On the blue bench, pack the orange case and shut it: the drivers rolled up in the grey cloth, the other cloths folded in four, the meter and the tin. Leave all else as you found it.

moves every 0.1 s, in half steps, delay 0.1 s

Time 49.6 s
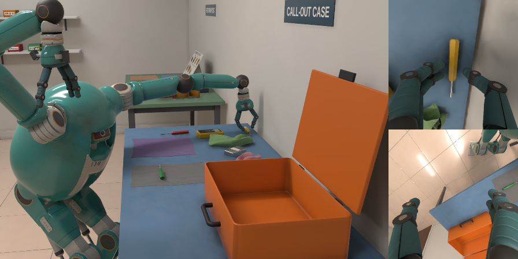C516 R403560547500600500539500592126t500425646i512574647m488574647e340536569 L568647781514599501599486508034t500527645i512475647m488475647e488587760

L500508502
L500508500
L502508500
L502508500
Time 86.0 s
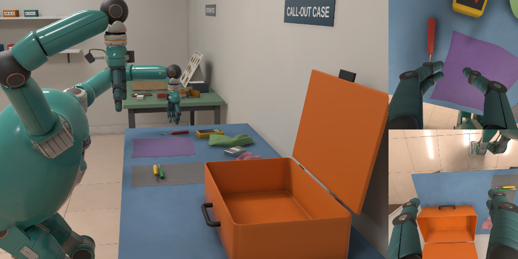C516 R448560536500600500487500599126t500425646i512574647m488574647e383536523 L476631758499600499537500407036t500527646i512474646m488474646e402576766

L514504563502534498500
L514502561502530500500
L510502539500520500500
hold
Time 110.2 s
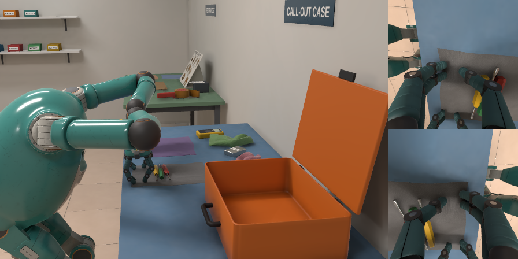C516 R447651618499600500401499487023t500480646i512519647m488519647e463587545 L443651654500600500599500513020t500519646i512481646m488482647e445578728

Ri500495500m500495500 Lt500494500i500504500m500505500
Rt500505500i500495500m500495500 Lt500494500i500504500m500505500
Rt500505500i500495500m500495500 L500506500t500494500i500504500m500505500
Rt500505500i500495500m500496500 Lt500495500i500504500m500505500
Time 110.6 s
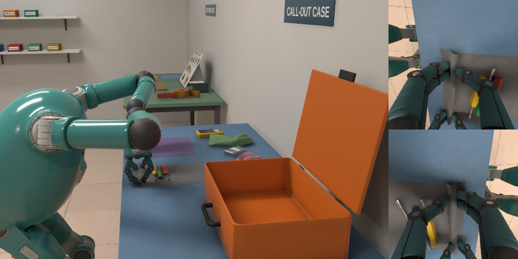C516 R448651618500600500401500487011t500486646i512513646m488514646e463587545 L443651654501600500599499513008t500512646i512486646m488487646e445578728

Rt500505500i500495500m500496500 Lt500495500i500504500m500505500
Rt500505500i500495500m500496500 L500504502t500495500i500504500m500504500
Rt500505500i500495500m500496500 Lt500495500i500504500m500505500
Rt500505500i500495500m500495500 Lt500499500i500505500m500505500
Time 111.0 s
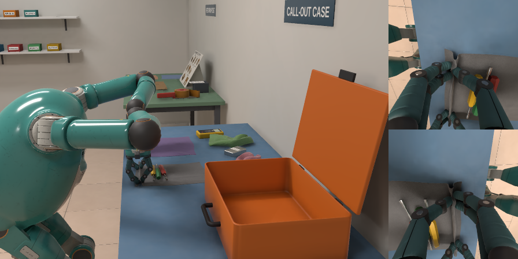C516 R448651618500600500401500487000t500491646i512508646m488509646e463587545 L443650654501600500599499513000t500507646i512489647m488492647e445578728

Rt500506500i500495500m500495500 Lt500500499i500506500m500506500
Rt500501499i500494500m500494500 Li500506499m500507499
Rm500493499 Lt500490496i500506497m500506497
R500506498t500510496i500494497m500493497 L500504502t500481492i500510495m500510494
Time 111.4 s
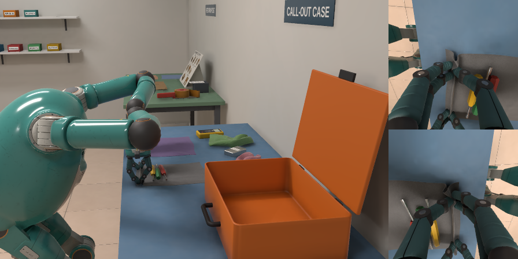C516 R448650619500600501401500487000t500492647i512505648m488508648e463586545 L443650654501600500599499513000t500509646i512492647m488496648e445578728

R500504498t500519491i500489494m500489494 Lt500475487i500516492m500515491
Rt500526487i500484491m500485492 L500504500t500477487
Rt500525486m500484491 Li500514493m500517491
R500504498i500483491 L500506502
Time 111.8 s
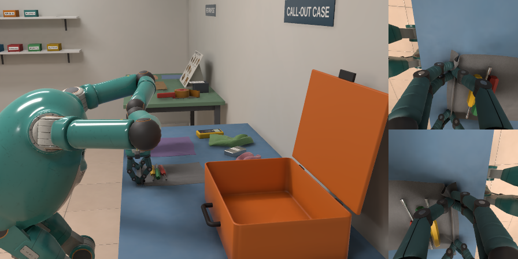C516 R448650619500600501401500487000t500493646i512504647m488504646e463586545 L443651654501600500599499513000t500505646i512494646m488495647e445578728

R500506498m500485492
hold
L498504502
hold
hold
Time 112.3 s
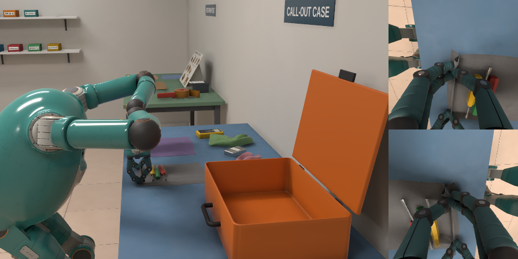C516 R448651619500600501401500487000t500494646i512503647m488504646e463587545 L443651654501600500599499513000t500505645i512494646m488494647e445578728

L500506502
R500504498
hold
L500504502
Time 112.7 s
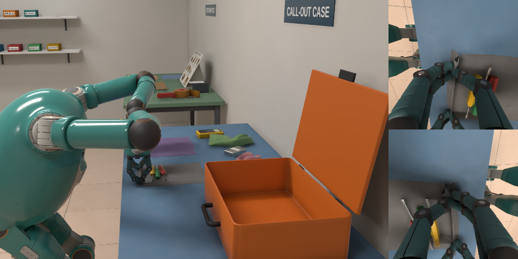C516 R448651619500600501401500487000t500494646i512503647m488504646e463587545 L443651654501600500599499513000t500505645i512494646m488494647e445578728

R500506498
hold
hold
L500506502
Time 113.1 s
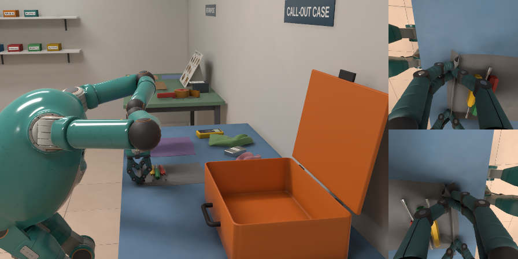C516 R448651619500600501401500487000t500494646i512503647m488504646e463587545 L443651654501600500599499513000t500505645i512494646m488494647e445578728

R500504498
hold
hold
R500498498 L500498502
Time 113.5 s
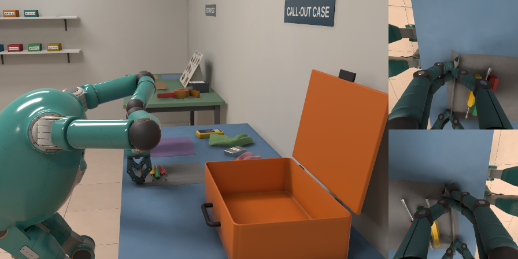C516 R448651619500600501401500487000t500494646i512503647m488504646e463587545 L443651654501600500599499513000t500505645i512494646m488494647e445578728

R502490498498500500500 L500492502502500502500
R502486496 L502486502
R502484496 L502484504502500502500
R506484498498500504500 L506484504500500506500
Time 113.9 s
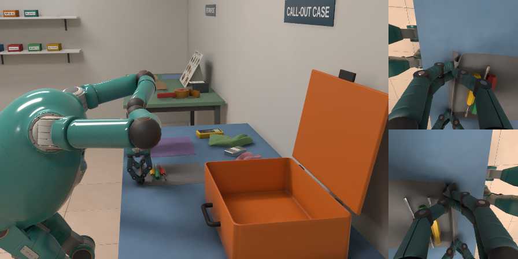C516 R448649619500600500401500487000t500494646i512503647m488504646e463586545 L443649654500600500599500513000t500505645i512494646m488494647e445577728

R510484499497500510500 L512484505499500510500
R512484499497500512500 L512484505499500512500
R512484499497500512500 L512484505499500514500
R512486499499500512500 L512486505499500514500
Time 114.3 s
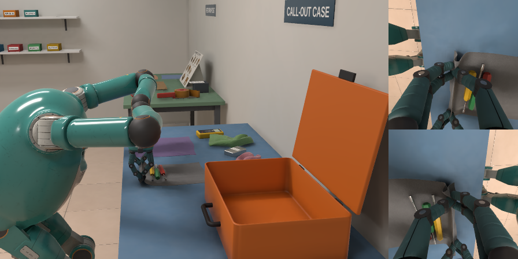C516 R450645619494600499401494487000t500494646i512503647m488504646e463584545 L445645654494600499599506513000t500505645i512494646m488494647e444577729

R512486499499500514500 L512486505499500512500
R514488499497500514500 L514488505499500514500
R516492501497500514500 L516492505499500514500
R518492501497500514500 L516494505499500514500
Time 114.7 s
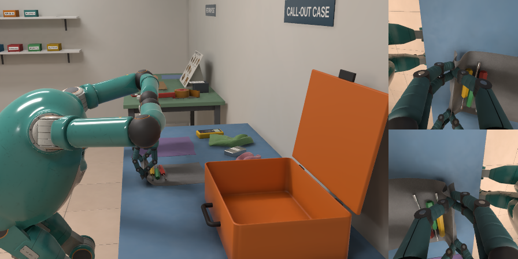C516 R452642619485599498402484487000t500494646i512503647m488504646e463584545 L447642655484599498598516513000t500505645i512494646m488494647e444577729

R520494499497500514500 L518494505497500514500
R520494499497500514500 L518492505497500514500
R518494499499500514500 L518494505499500514500
R518498499499500514500 L518498505499500514500
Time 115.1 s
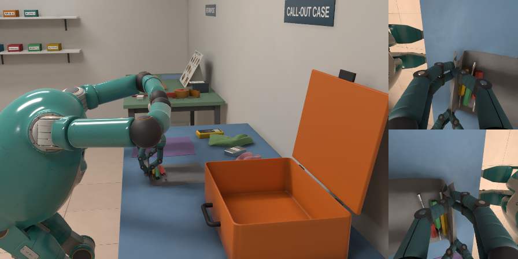C516 R456641620474597496404474487000t500494646i512503647m488504646e464585547 L451641655474597496596526513000t500505645i512494646m488494647e444579729

R518502499497500514500 L518502505499500514500
R518504501497500514500 L518504505499500514500
R518504501497500514500 L518504505499500514500
R518504499497500514500 L518504505499502514500
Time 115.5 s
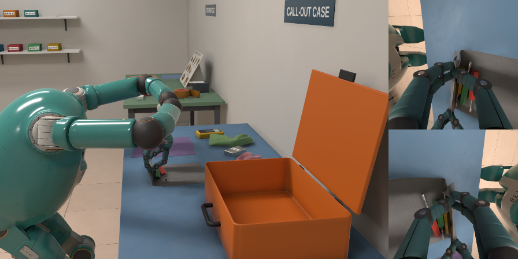C516 R459641620464593495408464487000t500494646i512503647m488504646e465587549 L455641656464593495592536512000t500505645i512494646m488494647e446582727

R518504499497500512500 L518504505499500514500
R518506499497500512500 L518506505499500512500
R518508499497500512500 L516508505499500512500
R516510501497500510500 L516510505499500512500
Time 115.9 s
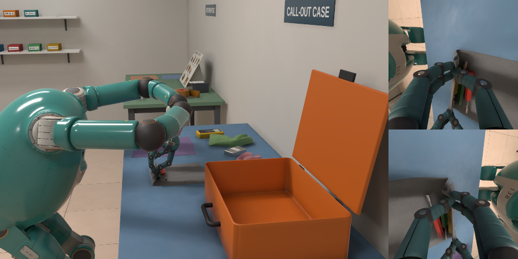C516 R463642621455589494411455488000t500494646i512503647m488504646e466590552 L458642656455589494588545511000t500505645i512494646m488494647e447585724

R516510499497500510500 L516510505499500510500
R516508499499500510500 L516510505499500510500
R516508499499500510500 L516508505499500510500
R510506499 L510506505
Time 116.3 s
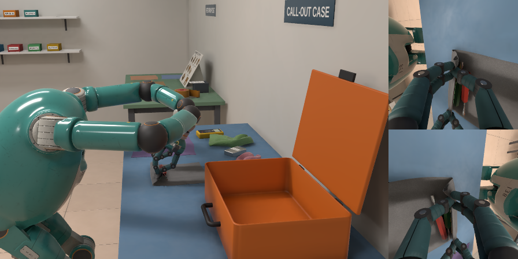C516 R466643621449585493415448489000t500494646i512503647m488504646e467592556 L462644657448585493584552511000t500505645i512494646m488494647e449588722

hold
hold
hold
hold
